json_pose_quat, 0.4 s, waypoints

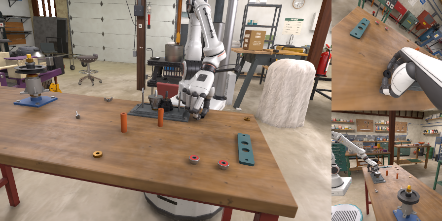R 452 194 -3, 1 0 -100, 100 -9 1, 18, tips 24 39 155, 24 94 156, 9 62 105, -14 57 94, -30 55 85. Base. Camera 1264 429 334, -84 -41 -35, -46 89 5
{"arm": {"position": [0.452, 0.194, -0.003], "rotation": [0.003, 0.738, 0.675, 0.002], "gripper": 0.018, "thumb": [0.024, 0.039, 0.155], "index": [0.024, 0.094, 0.156], "middle": [0.009, 0.062, 0.105], "ring": [-0.014, 0.057, 0.094], "little": [-0.030, 0.055, 0.085]}, "base": [0.000, 0.000, 0.000]}

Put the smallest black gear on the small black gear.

{"arm": {"position": [0.451, 0.194, -0.002], "rotation": [0.003, 0.735, 0.678, 0.004], "gripper": 0.011, "thumb": [0.024, 0.043, 0.155], "index": [0.024, 0.089, 0.156], "middle": [0.009, 0.061, 0.106], "ring": [-0.014, 0.057, 0.093], "little": [-0.030, 0.055, 0.084]}}
